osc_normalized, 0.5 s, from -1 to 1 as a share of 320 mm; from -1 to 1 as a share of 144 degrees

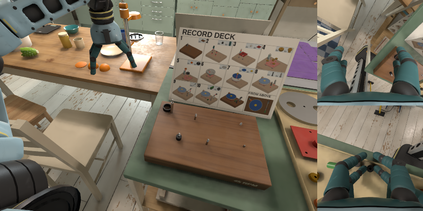R 409 -460 31, -55 -33 -77, -52 86 0, 12, tips 19 -14 130, 19 14 131, -19 16 131, -19 -15 131. L 468 379 214, -1 1 -100, 71 -70 -1, 112, tips 19 66 131, 19 -66 131, -19 -66 131, -19 66 131. Base. Camera 126 36 492, 62 31 -72, 45 -89 0

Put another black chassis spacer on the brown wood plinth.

[-0.002, -0.001, 0.129, 0.000, 0.000, 0.000, 0.99, 0.000, 0.005, -0.002, 0.000, -0.008, -0.003, 0.000, -0.008, -0.003, 0.000, 0.008, -0.003, 0.000, 0.000, 0.000, 0.000, 0.000, 0.000, -1.00, 0.000, 0.000, 0.000, 0.000, 0.000, 0.000, 0.000, 0.000, 0.000, 0.000, 0.000, 0.000, 0.000, 0.000, 0.000]
